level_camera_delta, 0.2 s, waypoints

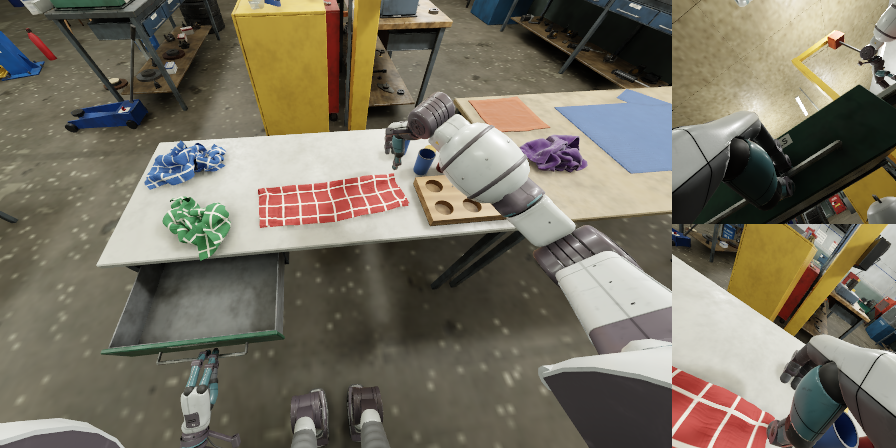R 204 541 643, 1 100 0, -10 0 99, 61, tips 21 17 153, 30 99 154, 6 99 154. L -373 784 38, -11 27 96, 2 96 -27, 0, tips 22 -43 153, 31 -62 154, 7 -62 154. Base. Camera 1444, 0 84 55, 100 0 0

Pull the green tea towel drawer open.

R500499499500500500500t500499500i500500500m500500500 L502498482500500500500t503474490i498518492m500505496 B500500500
